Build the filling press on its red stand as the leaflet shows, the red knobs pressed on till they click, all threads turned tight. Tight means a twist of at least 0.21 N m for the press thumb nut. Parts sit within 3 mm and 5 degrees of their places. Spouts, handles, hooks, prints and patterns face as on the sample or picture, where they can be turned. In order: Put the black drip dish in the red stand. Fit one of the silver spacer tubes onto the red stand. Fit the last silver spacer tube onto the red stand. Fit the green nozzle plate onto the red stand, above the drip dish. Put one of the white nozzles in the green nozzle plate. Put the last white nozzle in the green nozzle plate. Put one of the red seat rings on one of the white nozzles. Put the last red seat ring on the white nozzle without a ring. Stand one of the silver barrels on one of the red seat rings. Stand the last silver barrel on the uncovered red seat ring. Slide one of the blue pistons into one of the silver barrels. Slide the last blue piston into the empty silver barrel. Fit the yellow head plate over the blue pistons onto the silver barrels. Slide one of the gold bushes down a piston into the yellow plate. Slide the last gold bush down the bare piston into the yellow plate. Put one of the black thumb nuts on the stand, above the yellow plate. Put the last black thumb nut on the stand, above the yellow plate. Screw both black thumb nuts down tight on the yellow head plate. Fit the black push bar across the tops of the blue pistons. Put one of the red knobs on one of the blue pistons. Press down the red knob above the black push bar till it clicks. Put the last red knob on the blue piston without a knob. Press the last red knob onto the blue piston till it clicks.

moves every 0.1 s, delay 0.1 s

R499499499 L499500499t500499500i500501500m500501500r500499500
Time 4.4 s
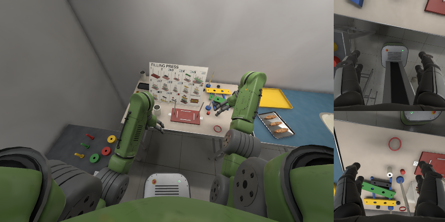C556 R599649348500600500400500499126t518426647i518574647m482574647r482426647e567602280 L477649317500600500600500501126t518574647i518426647m482426647r482574647e454613248

R499493504502498500500t500506500i500494500m500494500r500506500 L499500504500496500500t500494500i500506500m500506500r500494500
R499484512505495500500t500512500i500489500m500489500r500511500 L497499512500489500500t500488500i500512500m500512500r500488500
R497473521508492500500t500511500i500489500m500489500r500511500 L494499521500480500500t500489500i500512500m500512500r500488500
R493462528510490501500t500509499i500489499m500490499r500510499 L490500528500473500500t500491500i500511500m500511500r500489500
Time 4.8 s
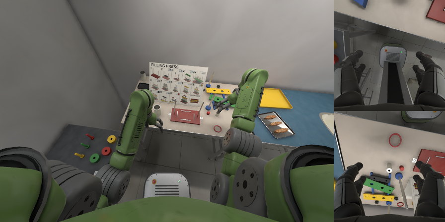C556 R598643354500600507400500492110t518437647i518564647m482564647r482436647e568600282 L476649322500600499598500517110t518563647i518437647m482437647r482563647e455614254

R490455532511489501500t500506500i500489500m500489500r500511500 L486500531501469500500t500494500i500511500m500511500r500489500
R487453534511488502500t500505500i500489500m500489500r500511500 L483499531501468500500t500495500i500511500m500511500r500489500
R485453535511488503500t500506500i500488500m500488500r500512500 L481498529501467500500t500495500i500509500m500509500r500491500
R485453535512488503500t500507500i500489500m500489500r500511500 L479498527501467500500t500493500i500504500m500504500r500496500
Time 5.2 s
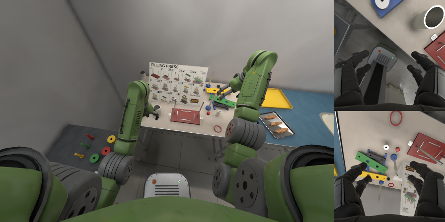C556 R593623369494597522403500475090t518444647i518551647m482551647r482449647e570592289 L469649336500600499579500561090t518556647i518449647m482449647r482551647e456614265

R485454535512489503500t500508500i500489500m500489500r500511500 L478499526501467500500t500492500i500503500m500503500r500497500e497497524
R486455535512489504500t500508500i500488500m500488500r500512500e503490513 L478499526501467500500t500498500i500509500m500509500r500491500e496493522
R488459533512489505500t500508500i500488500m500488500r500512500e508479520 L478499525501467500500t500487500i500528497m500528497r500472497e495492521
R491465529510490505500t500509500i500488500m500488500r500512500 L477499524501467500500t500499500i500499500m500499500r500501500
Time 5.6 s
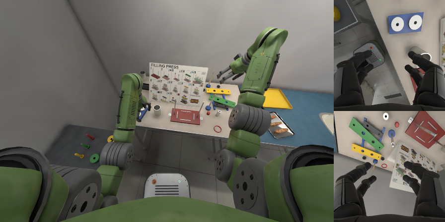C556 R587606385484592536409500459066t518454647i518537647m482537647r482463647e572583299 L460650347500600499540500592072t518548647i518460647m482460647r482540647e454612275

R494473522509492504500t500509500i500489500m500488500r500512500 L476499522501467500500i500492500m500492500r500508500
R496483515508493503500t500510500i500495500m500495500r500505500 L475500521501467501500t500504500
R498489509505495503500t500512500i500495500m500495500r500505500 L474498520501467501500
Rt500512500 L474498519500467500500
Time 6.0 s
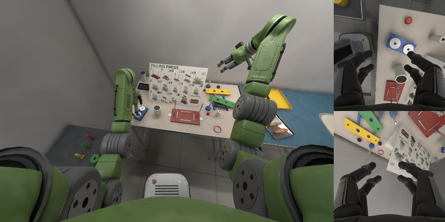C556 R585597393475587542414500449045t518466647i518528647m482528647r482472647e575579303 L449650357500600500491500600079t518548647i518453647m482453647r482547647e451613284

R500498499501500500500t500508498i500484496m500484496r500516496 L475499518500467500500
Rt500502500i500499500m500499500r500501500 L474500517501467500500
Rt500501500 L474499516501467500500
L474499515501467501500
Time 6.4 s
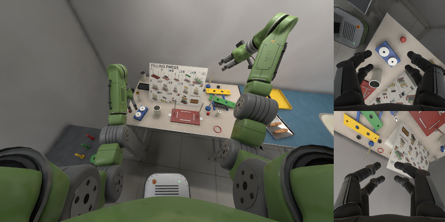C556 R585597393475587543414500449033t518473646i518522646m482522646r482478646e575579303 L438651365501600500444501583079t518548647i518452647m482452647r482548647e446614293

L474499514501467501500
L474500512501467500500
L474499511500467500500
L474499510500467500500
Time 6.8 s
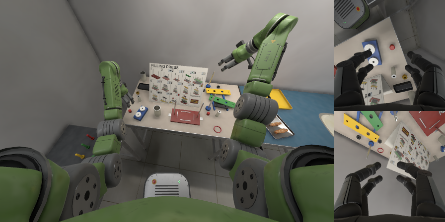C556 R585597393475587543414500449034t518474646i518525647m482525647r482475647e575579303 L427651372500600500411500546079t518548647i518452647m482452647r482548647e440613300

L475500509501466500500
L476501507501467500500
L475500506500467501500
L476500505500467501500
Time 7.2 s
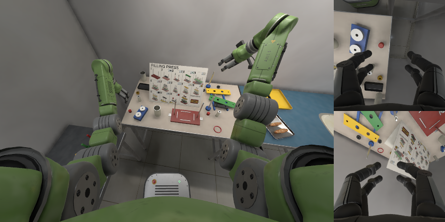C556 R585597393475587543414500449035t518474646i518525647m482525647r482475647e575579303 L416651376500600500400500497079t518548647i518452647m482452647r482548647e435612305

L477500504501467500500
L477501503501467500500
L477501501500466500500
L478502500500466500500
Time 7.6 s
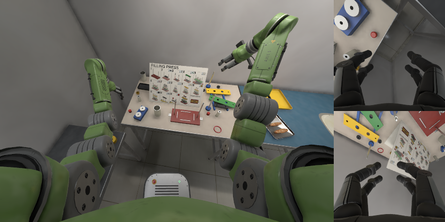C556 R585597393475587543414500449035t518474646i518525647m482525647r482475647e575579303 L406652378500600500414500449079t518548647i518452647m482452647r482548647e430610307

L480503499501467500500
L480503497501467501500
L481504495500467501500
L483506494500467500500
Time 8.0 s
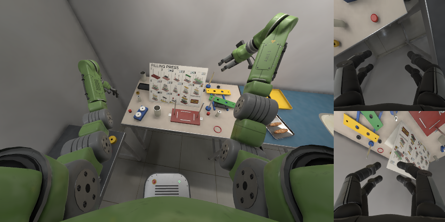C556 R585597393475587543414500449035t518474646i518525647m482525647r482475647e576579303 L397654377500600500449500414079t518548647i518452647m482452647r482548647e425609307

L486508493500470500500
L489509494501474500500
L492511494501479500500
L496512495500485500500
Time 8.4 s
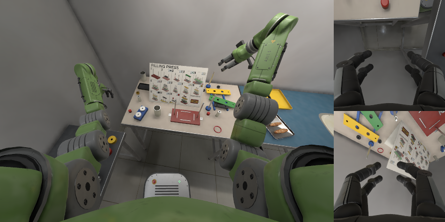C556 R585597393475587543414500449035t518474646i518525647m482525647r482475647e576579303 L392659375500600500487500401079t518548647i518452647m482452647r482548647e423611305

L499508496500491500500
L500502498
hold
hold
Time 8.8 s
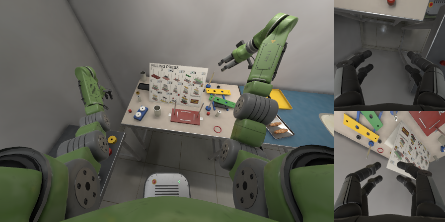C556 R585597393475587543414500449035t518474646i518525647m482525647r482475647e576579303 L392661375500600500495500400079t518548647i518452647m482452647r482548647e423611305

hold
hold
R500499497 L500499497
L500498497
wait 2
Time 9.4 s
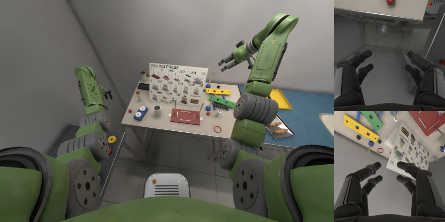C556 R585597393475587543414500449035t518474646i518525647m482525647r482475647e576579302 L391661374500600500495500400079t518548647i518452647m482452647r482548647e423612305

hold
B502499499
B509497497
L501499499 B517494493
B526490490
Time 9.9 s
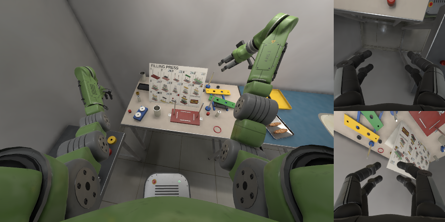C556 R585596393475586544414501449035t518474646i518525647m482525647r482475647e577579305 L392660375500600501495501400079t518548647i518452647m482452647r482548647e424612308

B533487487
B539485485
B543483483
B546482482
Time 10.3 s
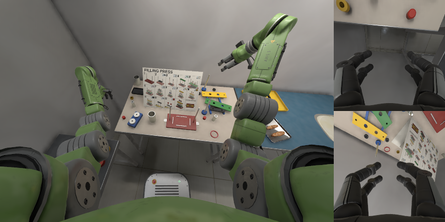C556 R585597393475587543414500449035t518474646i518525647m482525647r482475647e577579305 L392661375500600500495500400079t518548647i518452647m482452647r482548647e425611308

B547481482
B547482482
B545483482
B541484483
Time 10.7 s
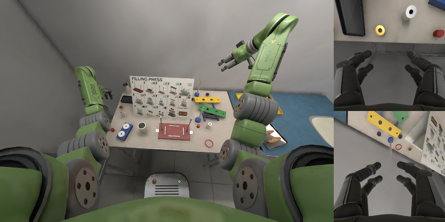C556 R585597393475587543414500449035t518474646i518525647m482525647r482475647e577579304 L391661374500600500495500400079t518548647i518452647m482452647r482548647e424612307

B536485486
B530488488
B523492491
B515495494
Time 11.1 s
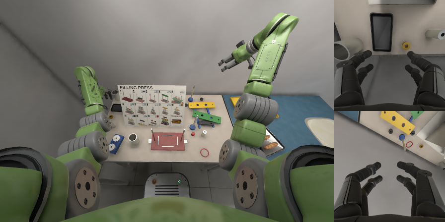C557 R585597392475587543414500449035t518474646i518525647m482525647r482475647e575579301 L391661373500600500495500400079t518548647i518452647m482452647r482548647e423612304

B507498498
hold
hold
hold
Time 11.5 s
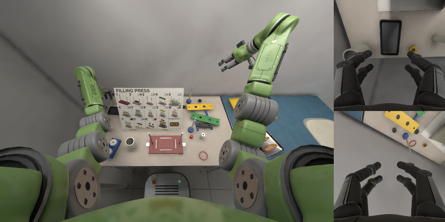C556 R585597392475587543414500449035t518474646i518525647m482525647r482475647e575579302 L391661374500600500495500400079t518548647i518452647m482452647r482548647e423612304

hold
hold
hold
hold
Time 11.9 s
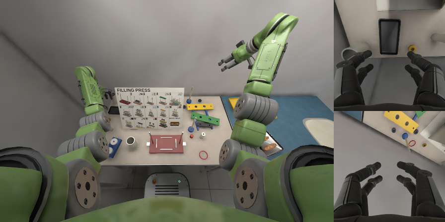C556 R585597393475587543414500449035t518474646i518525647m482525647r482475647e576579303 L391661374500600500495500400079t518548647i518452647m482452647r482548647e423612305

hold
hold
L505510497
L511522497
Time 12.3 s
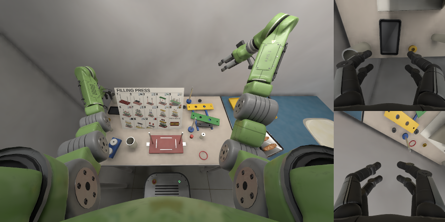C556 R585597393475587543414500449035t518474646i518525647m482525647r482475647e576579302 L392661374500600501495501400079t518548647i518452647m482452647r482548647e424613304

L512525497
L509520497
L504510498
L501503498
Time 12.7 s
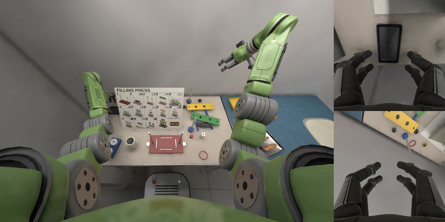C556 R585597393475587543414500449035t518474646i518525647m482525647r482475647e575579302 L396671373500600500495500400079t518548647i518452647m482452647r482548647e426616302

hold
hold
L500489499
L500483499
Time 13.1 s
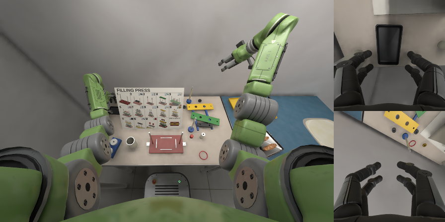C556 R585597393475587543414500449035t518474646i518525647m482525647r482475647e576579303 L396671373500600500495500400079t518548647i518452647m482452647r482548647e426616303

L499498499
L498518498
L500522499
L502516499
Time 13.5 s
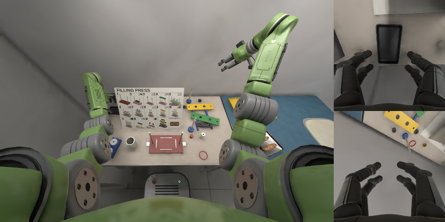C556 R585597393475587543414500449035t518474646i518525647m482525647r482475647e575579302 L395673374500600500495500400079t518548647i518452647m482452647r482548647e426616303

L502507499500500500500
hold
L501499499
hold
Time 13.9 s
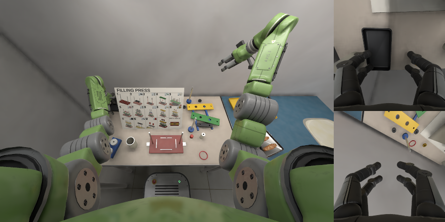C556 R585597393475587543414500449035t518474646i518525647m482525647r482475647e576579302 L396676374500600500495500400079t518548647i518452647m482452647r482548647e426616302

L500497498
L500488499
L500479498
L496475495500500501500
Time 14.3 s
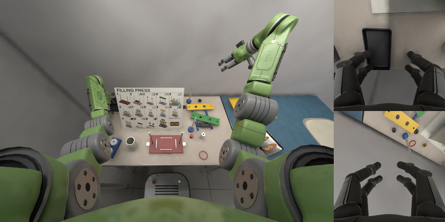C556 R585597393475587543414500449035t518474646i518525647m482525647r482475647e576579302 L396673374500600500495500400079t518548647i518452647m482452647r482548647e426616302

L491478489
L486483481
L483490475
L487493477
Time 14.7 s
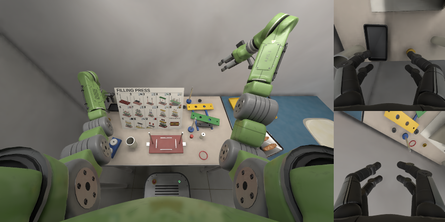C556 R585597393475587543414500449035t518474646i518525647m482525647r482475647e575579302 L391665368500600500495500400079t518548647i518452647m482452647r482548647e424619299

L494493482
L498495490
hold
hold
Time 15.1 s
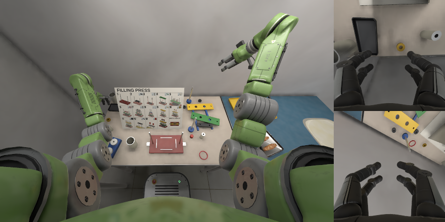C556 R585597393475587543414500449035t518474646i518525647m482525647r482475647e576579303 L389663363500600500495500400079t518548647i518452647m482452647r482548647e423621296

hold
B500501500
B500508500
B500521500
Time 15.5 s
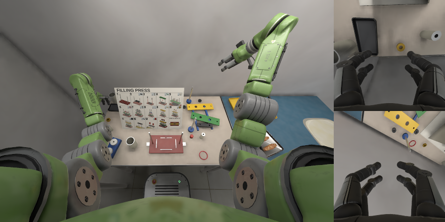C556 R585597393475587543414500449035t518474646i518525647m482525647r482475647e574579302 L389663362500600500495500400079t518548647i518452647m482452647r482548647e422620296

B500535500
B500545501
B499550501
B499551501
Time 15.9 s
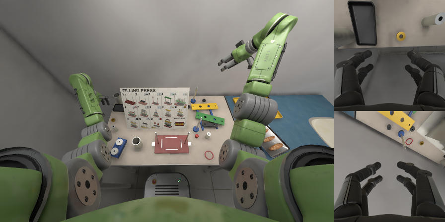C556 R584597393474587543414500449035t518474646i518525647m482525647r482475647e570579302 L387663362499600500495500400079t518548647i518452647m482452647r482548647e418620296

B500546500
L505496498500500500500 B500536500
B500523500
L507496499
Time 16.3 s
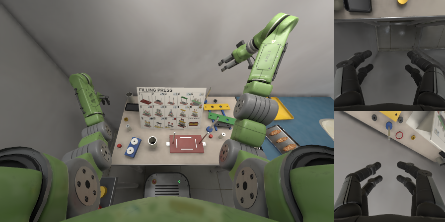C556 R586596393475587543414501449035t518474646i518525647m482525647r482475647e578579303 L390663363501600500495500400079t518548647i518452647m482452647r482548647e426620296

hold
hold
hold
hold
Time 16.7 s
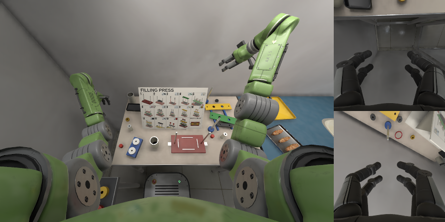C556 R585597393474587543414500449035t518474646i518525647m482525647r482475647e574579302 L389662363500600500495500400079t518548647i518452647m482452647r482548647e422620296

hold
hold
hold
hold
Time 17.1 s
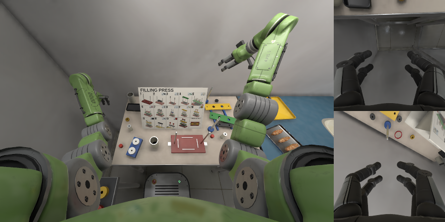C556 R585597393475587543414500449035t518474646i518525647m482525647r482475647e576579303 L389663362500600500495500400079t518548647i518452647m482452647r482548647e424620296

hold
L507497498500507500500
L513495498500516501500
L517493497500524501500
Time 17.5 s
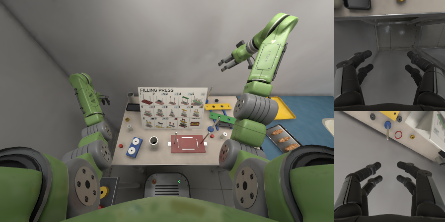C556 R585597393475587543414500449035t518474646i518525647m482525647r482475647e575579302 L390662362500600500488500401079t518548647i518452647m482452647r482548647e425621296

L519491495500530501500
L520491494501533501500
L520491494501534501500
L521492495500534501500
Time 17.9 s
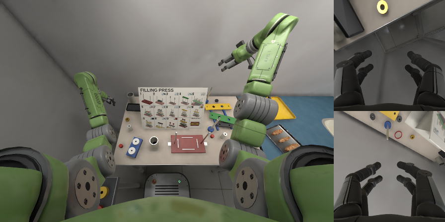C556 R585597393475587543414500449035t518474646i518525647m482525647r482475647e576579302 L399659361498600501445500416079t518548647i518452647m482452647r482548647e430623293

L521493496500534501500
L521494498501535501500
L521495499501535500500
L522495499501534500500
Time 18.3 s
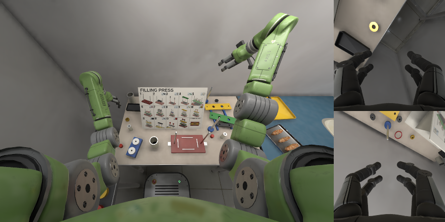C556 R585597393475587543414500449035t518474646i518525647m482525647r482475647e575579303 L408656360497600504411499455079t518548647i518452647m482452647r482548647e434623290

L522496500501534500500
L523497502501535500500
L523498504501534500500
L523499505501534500500
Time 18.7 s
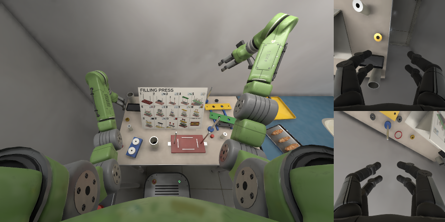C556 R585597393475587543414500449035t518474646i518525647m482525647r482475647e575579303 L418655361500600506400499505079t518548647i518452647m482452647r482548647e438622289

L523499506501534499500
L524501508500534499500
L524502510500534500500
L524503512500535500500
